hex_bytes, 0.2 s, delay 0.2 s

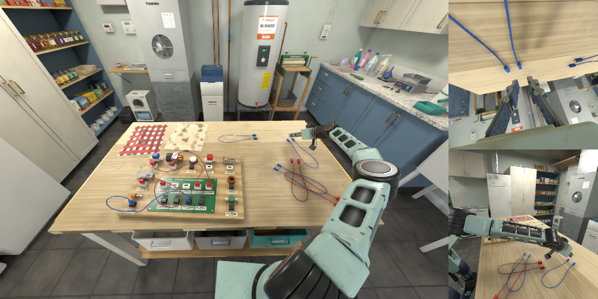R 458 596 787, -21 64 74, -97 -1 -26, 24. Base. Camera 674, 0 68 74, 100 0 0

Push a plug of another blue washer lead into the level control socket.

800800800800800800D3B800800800
